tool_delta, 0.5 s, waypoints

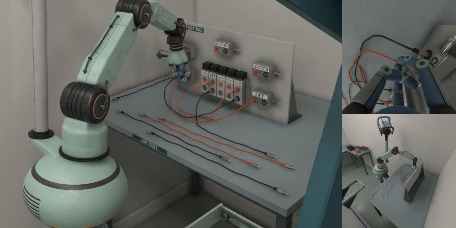R 13 690 1810, 7 100 5, 82 -8 56, 14, tips 0 28 100, 8 0 143, -8 2 143. Base. Camera 778, -2 43 90, 100 4 0

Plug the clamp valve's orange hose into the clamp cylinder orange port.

R495508505500500500486t500500502i489500494m512498494 B500500500
